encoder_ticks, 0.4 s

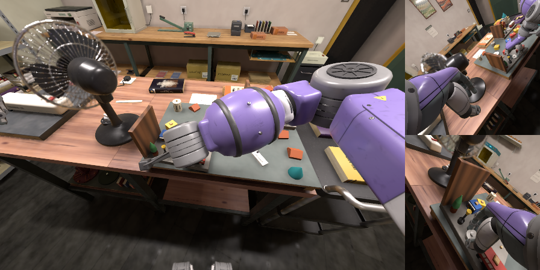R joints 108 15 -104 123 41 -81 98, 389 82 78, 2 3 -100, 95 31 3, 19, tips 15 28 124, 24 62 126, 5 63 125, -10 43 56. L joints 116 106 -69 112 112 -80 -20, 329 430 283, 0 0 -100, -87 49 0, 29, tips 15 -24 124, 24 -68 125, 6 -70 125, -10 -40 66. Torso joints 478. Base. Head 0 49. Camera 139 -1 465, 66 0 -75, 0 -100 0
3275,2220,867,3446,2514,1125,3165,19,15,28,124,24,62,126,5,63,125,-10,43,56,3372,3256,1257,3324,3320,1134,1823,29,15,-24,124,24,-68,125,6,-70,125,-10,-40,66,478,0,0,2048,2047,2601

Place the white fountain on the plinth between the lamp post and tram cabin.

3276,2220,869,3450,2514,1120,3166,21,15,26,124,24,63,126,5,64,125,-10,43,56,3373,3256,1259,3323,3320,1132,1824,29,15,-24,124,24,-69,125,6,-70,125,-10,-40,66,477,0,0,2048,2046,2601
